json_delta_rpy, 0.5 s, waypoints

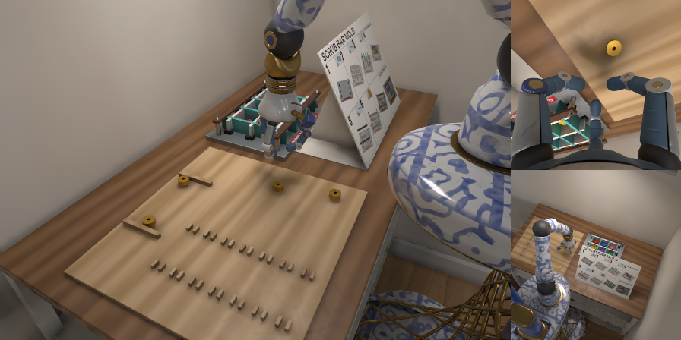R 466 60 76, 2 1 -100, 83 55 2, 36, tips 0 -26 133, 22 13 133, -23 13 133. Base. Camera 170 684 522, 40 -70 -59, -87 -48 -2

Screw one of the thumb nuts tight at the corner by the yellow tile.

{"arm": {"position": {"x": -27.9, "y": 46.8, "z": -33.5}, "rotation": {"roll": 0.0, "pitch": 1.0, "yaw": 4.2}, "thumb": {"thumb_x": 0.0, "thumb_y": 0.0, "thumb_z": 0.1}, "index": {"index_x": -0.9, "index_y": -0.3, "index_z": -0.8}, "middle": {"middle_x": -0.2, "middle_y": 0.0, "middle_z": 0.1}}, "base": {"forward": 0.0, "left": 0.1, "turn_left": 0.0}}
